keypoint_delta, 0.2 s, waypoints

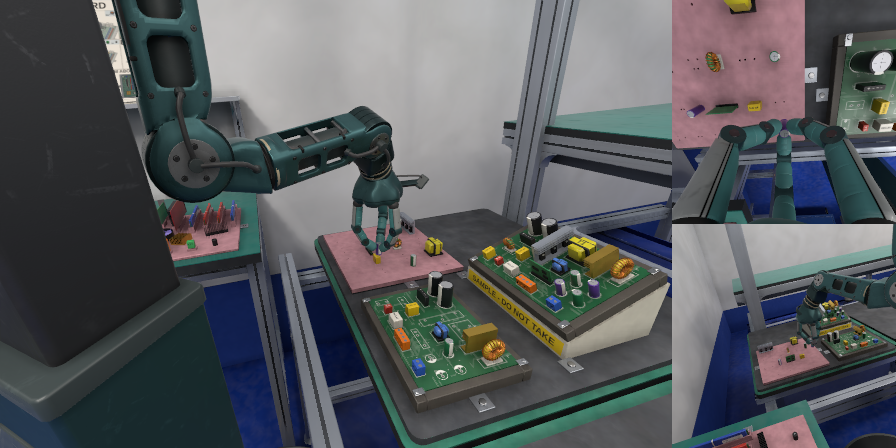R 69 301 582, 1 100 0, -34 0 -94, 8, tips 0 -12 152, 11 6 152, -11 6 152. Base. Camera 334, -3 40 92, 100 6 0

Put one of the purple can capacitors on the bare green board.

R533503324493501494499501508t500508496i489493494m510494495
